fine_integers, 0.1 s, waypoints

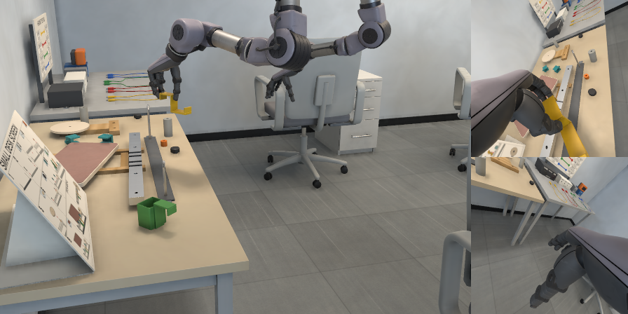R 370 -330 858, 0 0 -100, 100 0 0, 96, tips 15 -12 123, 26 105 124, 5 106 125, -16 106 122, -40 102 103. L 380 329 992, 0 0 -100, -100 0 0, 44, tips 15 -14 125, 23 -72 125, 5 -72 125, -12 -43 55, -28 -40 51. Base. Camera -692 1440 1336, 56 -76 -34, -81 -59 -1
37019,-33005,85766,22189,22226,11,9600,1502,-1209,12305,2592,10547,12442,500,10636,12531,-1610,10622,12173,-3973,10204,10317,38031,32926,99154,-22191,22219,20,4360,1518,-1366,12475,2276,-7242,12544,500,-7212,12499,-1179,-4291,5541,-2779,-4035,5072,0,0,0

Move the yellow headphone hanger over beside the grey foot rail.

37033,-32992,85724,22199,22238,53,9600,1499,-1201,12307,2592,10539,12445,500,10631,12533,-1610,10615,12175,-3972,10200,10320,36885,33490,97566,-22290,22168,18,2928,1671,-3588,12146,2183,-6116,12248,500,-6091,12138,-1168,-4295,5534,-2737,-3953,5067,-41,-20,6
